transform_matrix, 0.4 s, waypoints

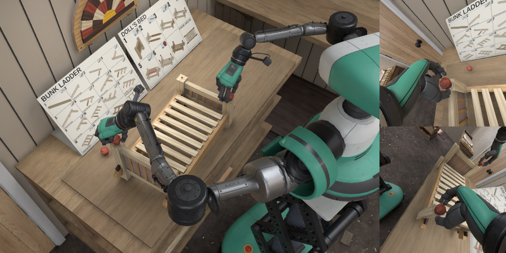R 444 9 211, 0 0 -100, -19 98 0, 40, tips 15 19 124, 24 74 125, 6 74 125, -10 40 66, -22 40 58. L 519 479 276, 0 -1 -100, -74 -67 0, 39, tips 15 -20 124, 24 -74 126, 6 -74 125, -10 -40 66, -21 -39 59. Base. Camera -172 722 1320, 44 -37 -82, -64 -77 0
right matrix: -0.982 -0.187 -0.004 0.444 -0.187 0.982 0.000 0.009 0.004 0.001 -1.000 0.211; gripper: 0.040; thumb: 0.015 0.019 0.124; index: 0.024 0.074 0.125; middle: 0.006 0.074 0.125; ring: -0.010 0.040 0.066; little: -0.022 0.040 0.058
left matrix: 0.669 -0.743 0.002 0.519 -0.743 -0.669 -0.006 0.479 0.006 0.003 -1.000 0.276; gripper: 0.039; thumb: 0.015 -0.020 0.124; index: 0.024 -0.074 0.126; middle: 0.006 -0.074 0.125; ring: -0.010 -0.040 0.066; little: -0.021 -0.039 0.059
base: 0.000 0.000 0.000

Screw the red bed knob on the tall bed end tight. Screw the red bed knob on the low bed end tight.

right matrix: -0.529 -0.849 0.002 0.444 -0.849 0.529 0.004 0.009 -0.005 0.001 -1.000 0.211; little: -0.021 0.039 0.060
left matrix: 1.000 -0.014 0.000 0.517 -0.014 -1.000 -0.003 0.480 0.000 0.003 -1.000 0.276; thumb: 0.015 -0.019 0.124
